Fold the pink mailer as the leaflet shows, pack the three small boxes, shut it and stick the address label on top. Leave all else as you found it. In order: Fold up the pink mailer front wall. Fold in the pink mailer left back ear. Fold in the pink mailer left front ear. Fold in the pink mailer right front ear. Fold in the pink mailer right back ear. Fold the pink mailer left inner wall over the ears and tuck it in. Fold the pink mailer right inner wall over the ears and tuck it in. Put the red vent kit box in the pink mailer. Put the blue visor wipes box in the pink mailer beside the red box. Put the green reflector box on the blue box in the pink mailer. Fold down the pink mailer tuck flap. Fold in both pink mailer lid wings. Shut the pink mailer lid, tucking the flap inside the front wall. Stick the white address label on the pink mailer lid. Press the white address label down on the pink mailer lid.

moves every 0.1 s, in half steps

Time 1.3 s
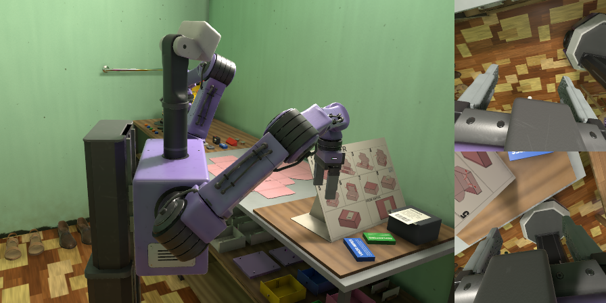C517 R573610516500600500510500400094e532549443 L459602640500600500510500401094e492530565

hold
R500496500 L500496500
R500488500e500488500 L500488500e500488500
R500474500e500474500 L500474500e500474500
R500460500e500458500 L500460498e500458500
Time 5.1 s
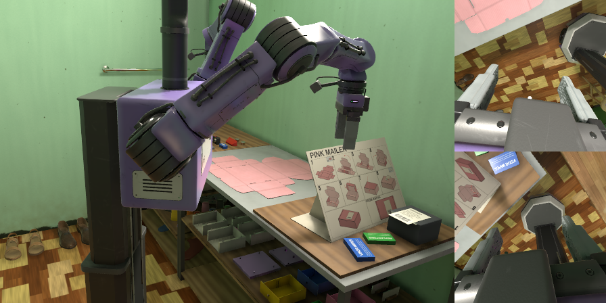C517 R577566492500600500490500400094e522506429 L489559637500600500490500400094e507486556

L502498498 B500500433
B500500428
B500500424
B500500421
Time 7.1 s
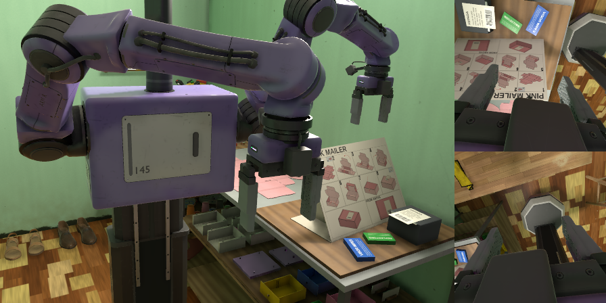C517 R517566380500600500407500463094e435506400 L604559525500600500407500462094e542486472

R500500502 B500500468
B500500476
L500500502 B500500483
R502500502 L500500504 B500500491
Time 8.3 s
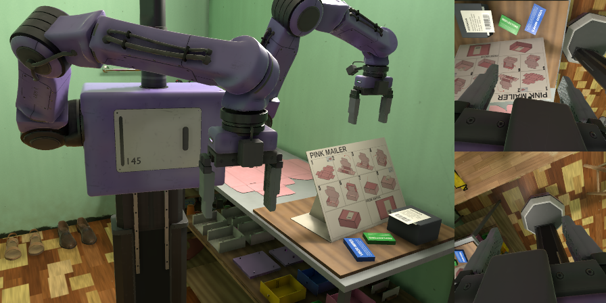C517 R503567392500600500405500470094e424506418 L602559530500600500405500470094e535486482

B445500500
B440500501
B436500501
B432500501
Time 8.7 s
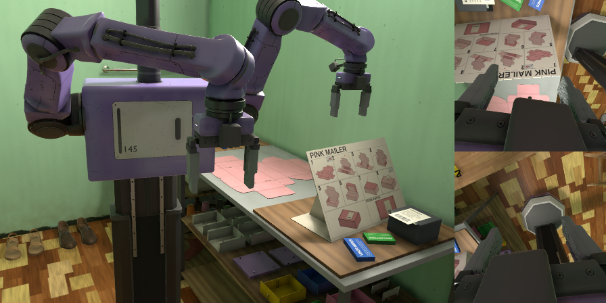C517 R496566416500600500405500470094e416506442 L594559554500600500405500470094e527486506

B430500500
B428500500
B427500500
B426500501
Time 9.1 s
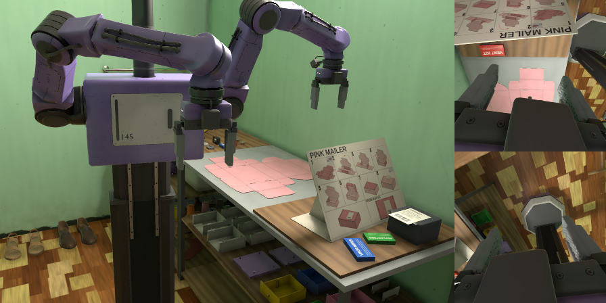C517 R487566445500600500405500470094e407506471 L585559583500600500405500470094e518486535

B426500501
B427500501
B429500500
B432500500
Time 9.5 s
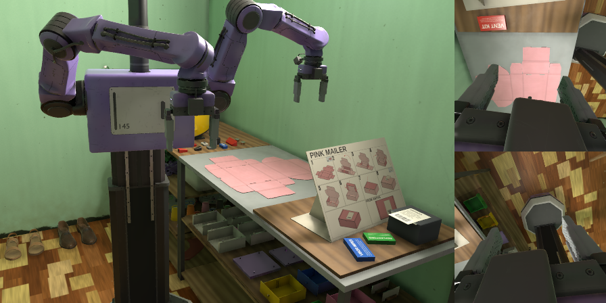C517 R478566475500600500405500470094e398506500 L575559613500600500405500470094e509486565

B436500500
B440500500
B445500500
B451500501
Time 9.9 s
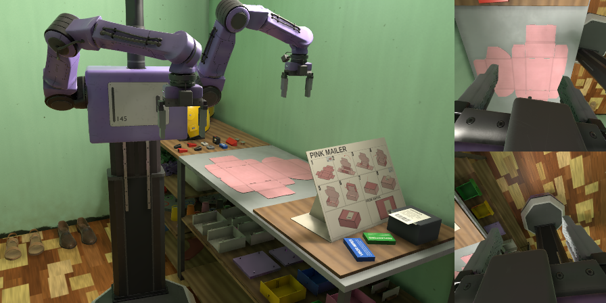C517 R470566500500600500405500470094e390506525 L568559638500600500405500470094e501486589

B457500501
B463500500
B470500500
B477500500
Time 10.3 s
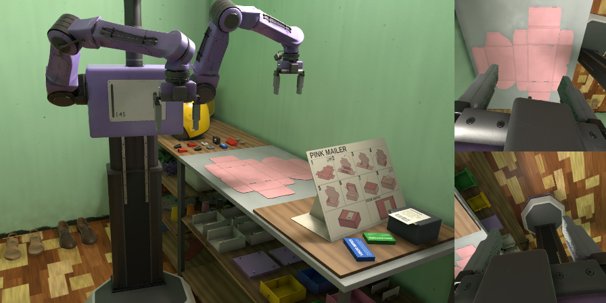C517 R465566515500600500405500470094e385506540 L563559653500600500405500470094e496486605

B485500500
B493500500
B498500502
B500500507
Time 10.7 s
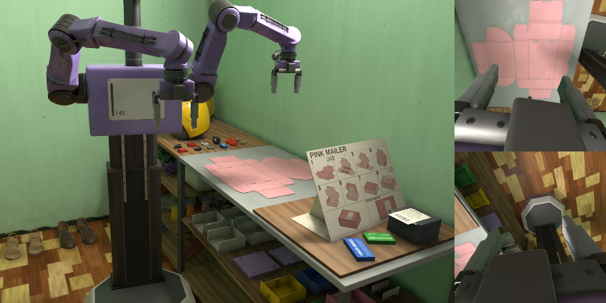C517 R464566519500600500405500470094e384506544 L561559657500600500405500469094e495486609

B501500514
B501500521
R500498504 B500500527
L500500504 B499500533
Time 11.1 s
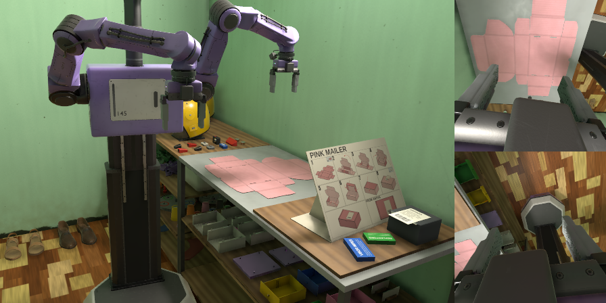C517 R470566522500600500407500464094e389506543 L560559665500600500407500464094e496486613

B500500539
L498500502 B500500544
R502500500 B500500550
B500500555
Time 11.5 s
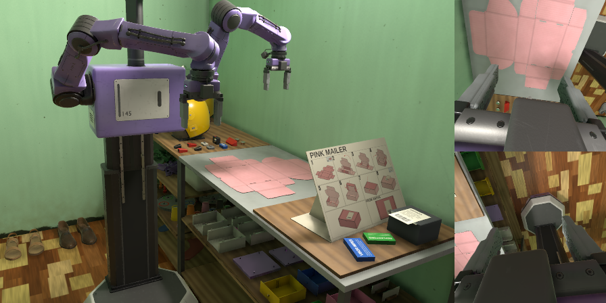C517 R483566530500600500412500453094e400506541 L554559684500600500412500453094e497486624

B500500560
L500500502 B500500565
R500500502 B500500569
L498500502 B500500573
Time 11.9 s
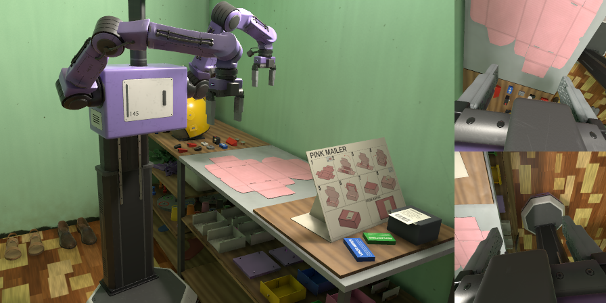C517 R500566546500600500422500437094e417506541 L541559710500600500422500437094e496486641

B500500576
B500500580
B500500582
B500500585
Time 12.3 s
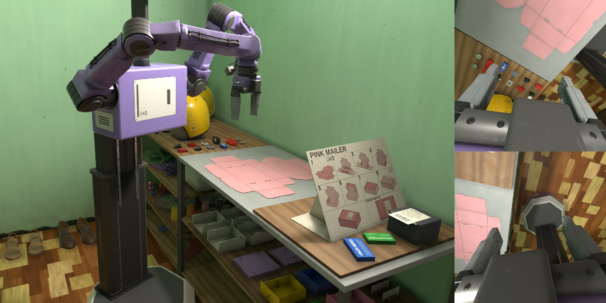C517 R517566569500600500439500421094e437506545 L518559738500600500439500421094e491486661

B500500586
B500500587
B500500588
L498498500 B500500589
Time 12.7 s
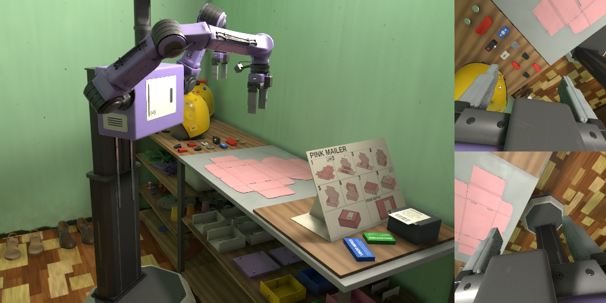C517 R528566598500600500461500408094e457506554 L487559762500600500461500408094e480486680

B500500588
B500500587
B500500586
B500500584
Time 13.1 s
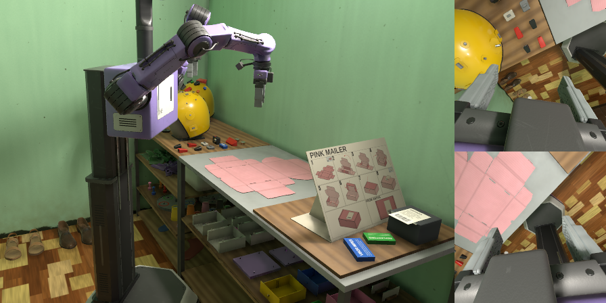C517 R532566630500600500485500401094e474506569 L450559778500600500486500401094e464486697

B500500582
B500500579
B500500576
B500500572
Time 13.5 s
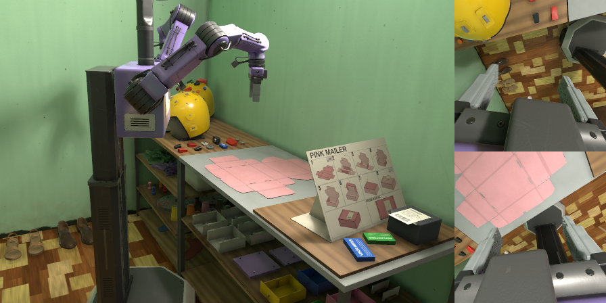C517 R528566658500600500509500400094e486506586 L414559783500600500509500400094e447486708

B500500568
L502500498 B500500564
B500500559
L502500500 B500500554
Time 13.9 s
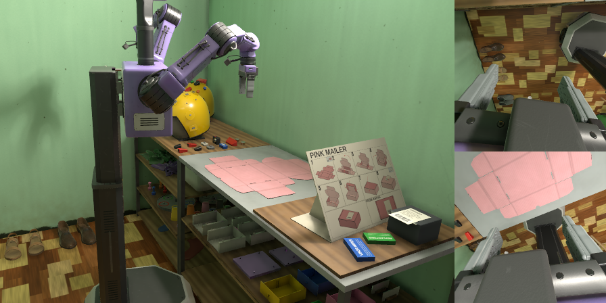C517 R520566680500600500528500404094e493506601 L385559781500600500528500404094e431486713

R500500498 B500500548
B500500543
B500500537
R502498498 B500500531
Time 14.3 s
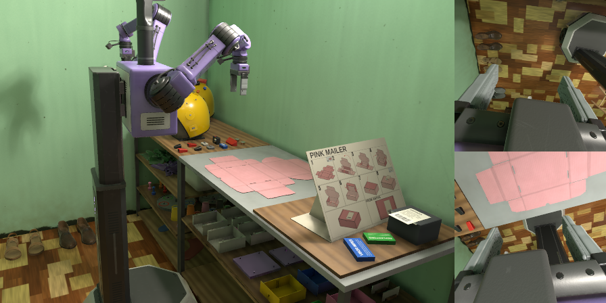C517 R513566694500600500540500408094e496506612 L365559776500600500540500408094e420486715

L502498500 B500500525
B500500519
R502500498 B500500512
L504500500 B500500505
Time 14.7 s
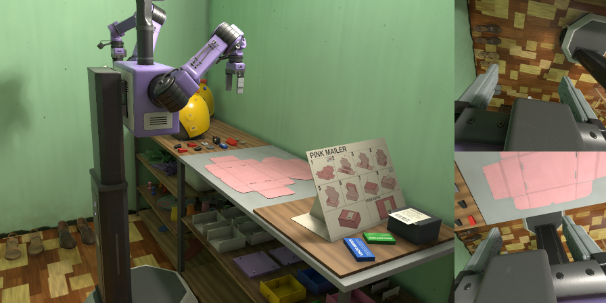C517 R509566700500600500545500411094e497506617 L357559774500600500546500411094e415486716

hold
R502500498
hold
hold
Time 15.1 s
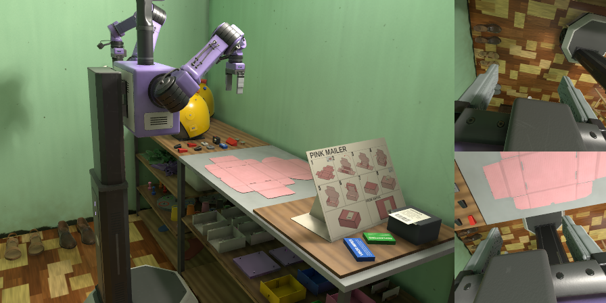C517 R509566700500600500546500411094e497506617 L357559773500600500546500411094e415486716

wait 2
R502500502502502498500
R504500504504504496500
R507498507505508493500
R509496511509510491500
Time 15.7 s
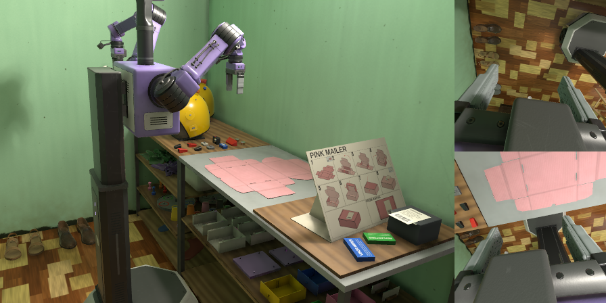C517 R510566700502600502543501410094e497506617 L357559773500600500546500411094e415486716

R512494517513514486500
R517494522516518484500
R517490528522522481500
R518486532526524483500
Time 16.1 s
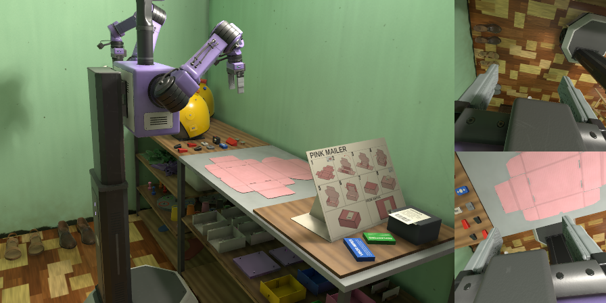C517 R512565704512599510534505406094e496504616 L357559774500600500546500411094e415486716

R515480539532526482500e502492486
R513474545538526483500
R506466550545528485500
R500460554549526488500
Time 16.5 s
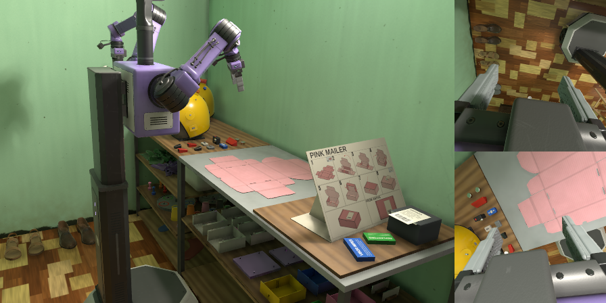C517 R515561712525593528520523405094e496502613 L357559773500600500546500411094e415486716

R489452558554526494500
R479444561560522499500
R471438562565518505500
R465430560568512510500
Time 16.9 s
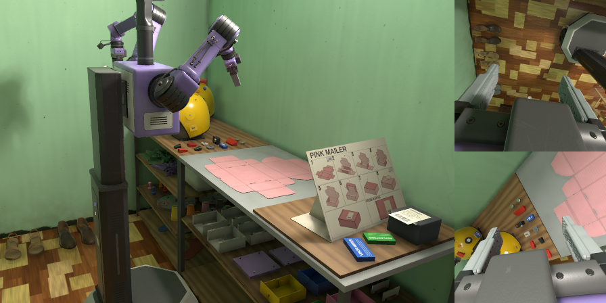C517 R512552722533578554508554416094e495500609 L357559774500600500546500411094e415486716

R464422556570506514500
R466412552570498516500e500486468
R471404544572486516500e504488463
R475398529568472512500e509490457
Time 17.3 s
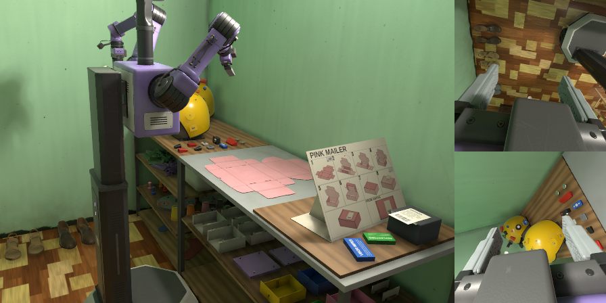C517 R506537732528551582502585447094e495497604 L357559774500600500546500411094e415486716

R475400509561458507500e518494448
R470410485548448500500e522498443
R463434460534440496500e523502439
R458464436515436494500e523506437
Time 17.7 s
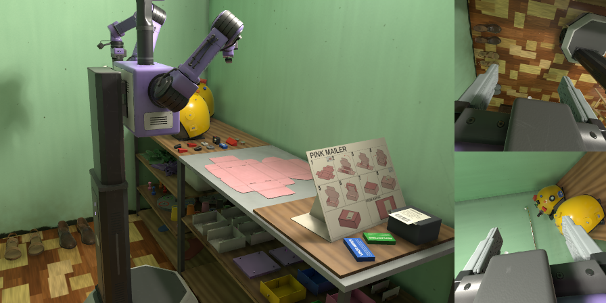C517 R501521731501522598511597478094e498497595 L357559773500600500546500411094e415486716

R460502416497434490500e521508435
R468540397479438488500e519508437
R482574381462444484500e517510440
R501596369450454484500e515512442
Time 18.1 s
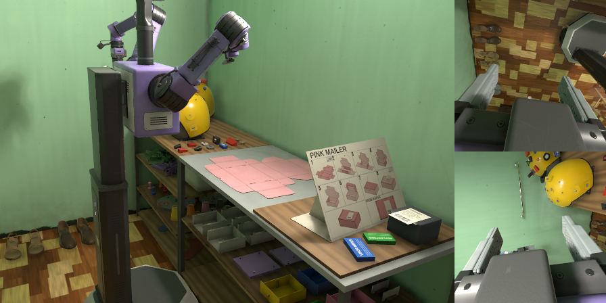C517 R494525715467530589525594477094e502498583 L357559774500600500546500411094e415486716

R520612361439464479500e512514444
R541618352431474476500e510514448
R559618348429484474500e509514453
R577610348428494472500e507514455
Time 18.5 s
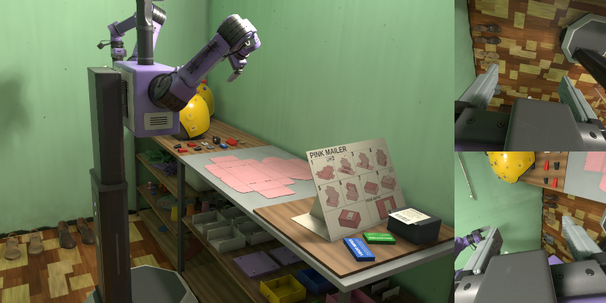C517 R499544690458565564542576450094e504501573 L357559773500600500546500411094e415486716

R587600349430502470500e505514459
R594584354434508467500e504514463
R595568362440512467500e502512468
R590554375446514466500e503512471
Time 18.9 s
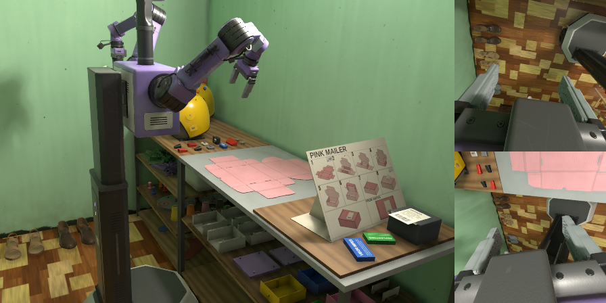C517 R514560664474591533551542425094e505503565 L357559773500600500546500411094e415486716

R584540388452514469500e501510476
R575528403458514471500e502510480
R565520418467514476500e500508484
R551512436473512479500e501506488
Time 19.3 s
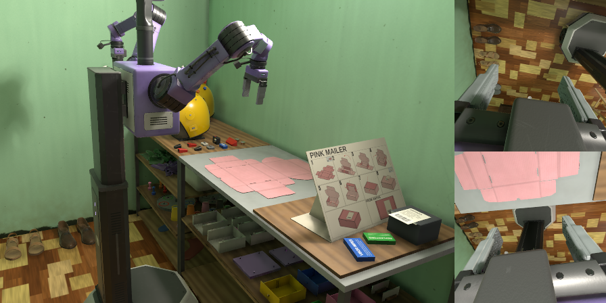C517 R528566645493599510549512413094e505505561 L357559773500600500546500411094e415486716

R537508453482508484500e501504492
R523504471489506489500e500502496
hold
hold
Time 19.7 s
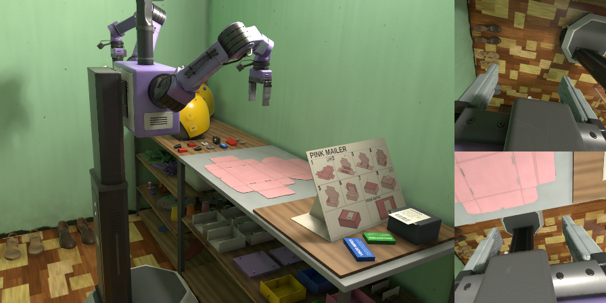C517 R533567639501600501545501411094e505506559 L357559773500600500546500411094e415486716

R502500500
hold
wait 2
L502500500
L508504501496502500500
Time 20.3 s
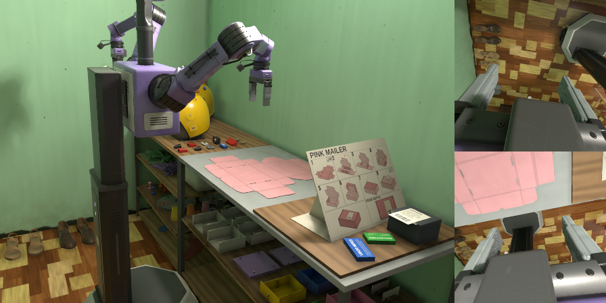C517 R533567639501600501545501411094e505506559 L357559773500600500546500411094e415486716

L516510500492504501500
L526516501486508502500e501502506
L538522500482510502500e501500506
L548526500476512505500e501502506
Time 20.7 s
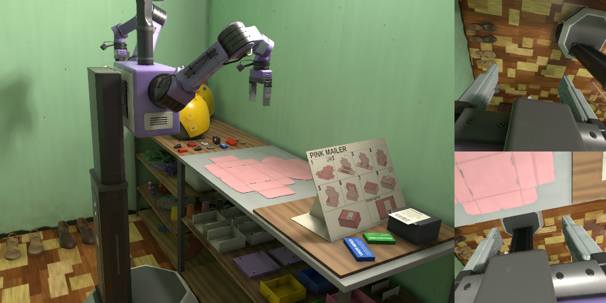C517 R533567639501600501545501411094e505506559 L361561774499600493542494410094e416487716

L556530498472516505500e505504509
L562532495467518510500e507508511
L570534494465522512500e508508513
L574534491464524516500e510510513
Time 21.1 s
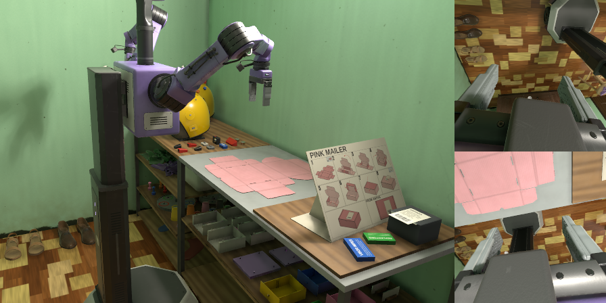C517 R533567639501600501545501411094e505506559 L372567773492596475533479408094e417488718

L579532491462528521500e510510513
L581530489463532524500e512510513
L585526490465536528500e514510513
L588520492469540532500e514510513
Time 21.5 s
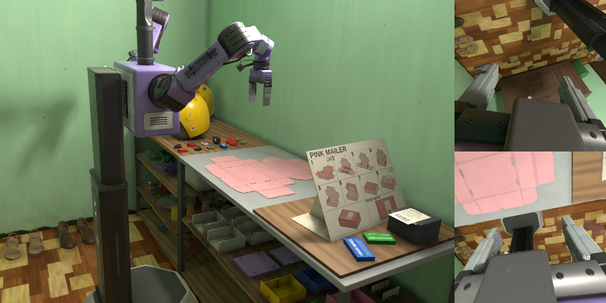C517 R533567639501600501545501411094e505506559 L386573771472586457520462410094e419490721

L594516495476546535500e515510510
L598510499482550536500e515510508
L605504502490554537500e517510506
L613500505498558534500e517510504
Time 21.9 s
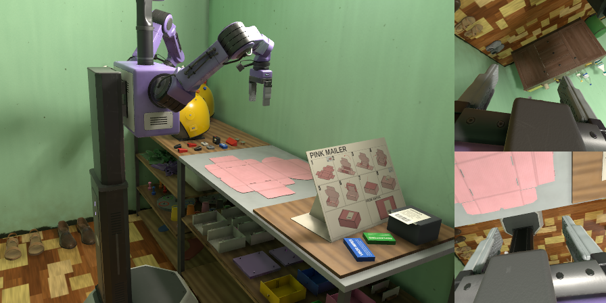C517 R533567639501600501545501411094e505506559 L403575771441570460504453412094e423492722

L623494506508562531500e516508502
L635488504515564526500e514506502
L645482499523564522500e514506500
L652480492532562512500e512506501
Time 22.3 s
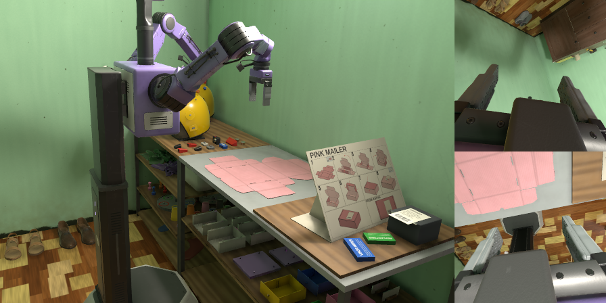C517 R533567639501600501545501411094e505506559 L426573771420559493477458412094e426493722

L657482482538556500500e508506503
L657490464542544481500e499508512
L652506442544526461500e491510525
L638520422540502443500e480512537
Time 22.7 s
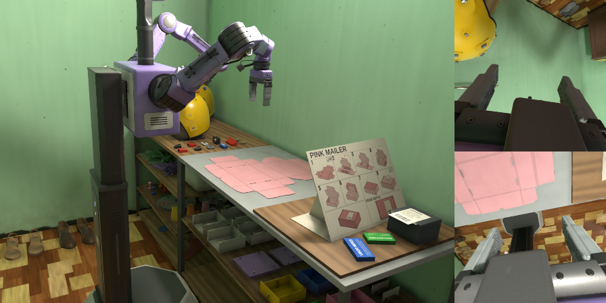C517 R533568639501600501545501411094e505506559 L454571766427561531450483415094e426495724

L618530410532480428500e473516547
L598530404521462423500e466518550
L581524402511450424500e462520553
L569512403502444429500e462522551
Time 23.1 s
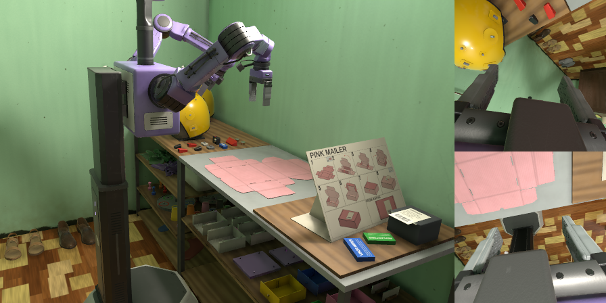C517 R533567639501600501545501411094e505506559 L473575750453582533466518408094e422497732

L560502408494440434500e461522549
L553492415489440441500e461522543
L546484424486442449500e464522538
L539478433485446457500e468522534
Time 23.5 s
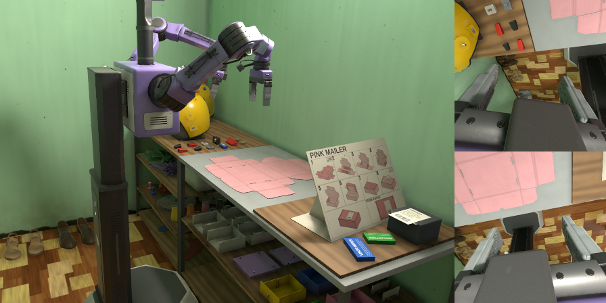C517 R533567639501600501545501411094e505506559 L483574734478596518508520402094e415501739

L534476442484452464500e471522530
L526474451482458470500e475518525
L521476459485464476500e478516521
L517478470488472481500e482512516
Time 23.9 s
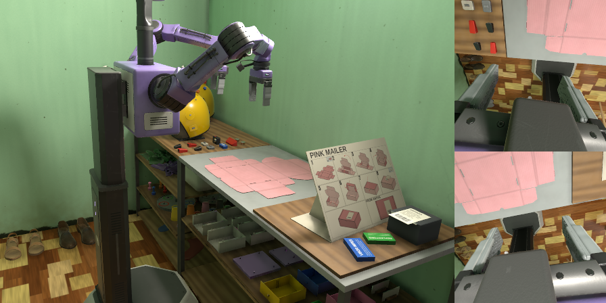C517 R533567639501600501545501411094e505506559 L489570725495600505537506407094e411504744

L512484479490480487500e487510512
L507488487493488491500e491506509
hold
hold
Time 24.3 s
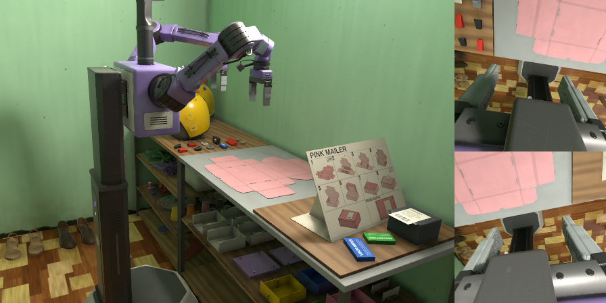C517 R533567639501600501545501411094e505506559 L490567722501600500546500411094e409505745

hold
R474524503500490498500 L517530492498510498500
R446554506502478496500 L536562484496522498500
R425590511501458494500e517526490 L555598473493540495500e564546517
